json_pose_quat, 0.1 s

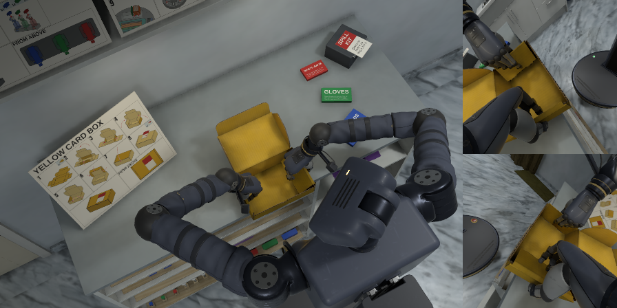R 410 -78 898, -1 -17 -99, 5 98 -17, 29, tips 15 16 125, 15 77 125, 6 44 75, -10 40 66, -21 39 60. L 417 125 887, 0 27 -96, -1 96 27, 1, tips 16 -33 123, 17 -52 125, 6 -45 63, -10 -43 56, -22 -42 51. Base. Camera -132 301 2530, 40 -11 -91, -45 -89 -9
{"right": {"position": [0.410, -0.078, 0.898], "rotation": [0.004, -0.027, -0.996, 0.083], "gripper": 0.029, "thumb": [0.015, 0.016, 0.125], "index": [0.015, 0.077, 0.125], "middle": [0.006, 0.044, 0.075], "ring": [-0.010, 0.040, 0.066], "little": [-0.021, 0.039, 0.060]}, "left": {"position": [0.417, 0.125, 0.887], "rotation": [0.001, -0.004, 0.991, 0.134], "gripper": 0.001, "thumb": [0.016, -0.033, 0.123], "index": [0.017, -0.052, 0.125], "middle": [0.006, -0.045, 0.063], "ring": [-0.010, -0.043, 0.056], "little": [-0.022, -0.042, 0.051]}, "base": [0.000, 0.000, 0.000]}

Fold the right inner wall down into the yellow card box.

{"right": {"position": [0.411, -0.079, 0.897], "rotation": [0.004, -0.027, -0.996, 0.089], "gripper": 0.025, "thumb": [0.015, 0.021, 0.125], "index": [0.015, 0.077, 0.126], "middle": [0.005, 0.044, 0.074]}, "left": {"position": [0.416, 0.126, 0.883], "rotation": [0.000, -0.004, 0.990, 0.138], "gripper": 0.000, "thumb": [0.019, -0.058, 0.113], "index": [0.020, -0.033, 0.117], "ring": [-0.010, -0.043, 0.055], "little": [-0.021, -0.041, 0.052]}}
